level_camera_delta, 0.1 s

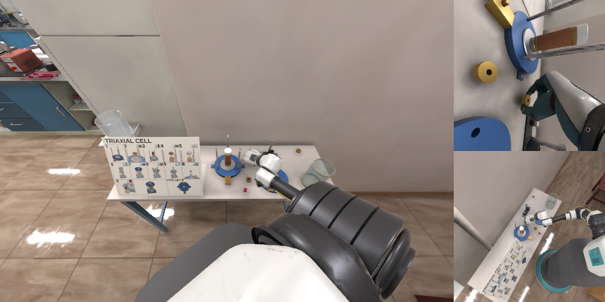R 144 694 504, 26 82 51, -89 -1 47, 12, tips 16 27 124, 16 63 126, 6 45 62, -11 42 56, -22 42 51. Base. Head -35 50. Camera 714, 0 77 64, 100 0 0

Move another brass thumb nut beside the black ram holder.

R499501501500500500488t500512497i501488496m500500500r500500500l500500500 B500500500
